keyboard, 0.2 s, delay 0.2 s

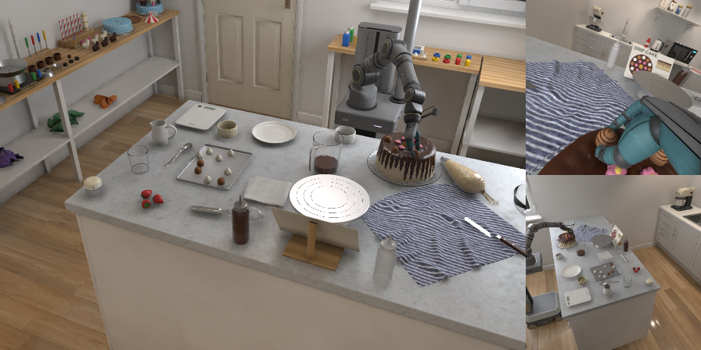R 595 1028 1652, 32 91 -28, -65 0 -76, 13, tips 13 22 104, 13 57 105, 6 37 54. Base. Camera 1162, 1 57 82, 100 -1 0

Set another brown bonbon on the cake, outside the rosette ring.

> z2 thumb 0 -2 1 index 0 4 0
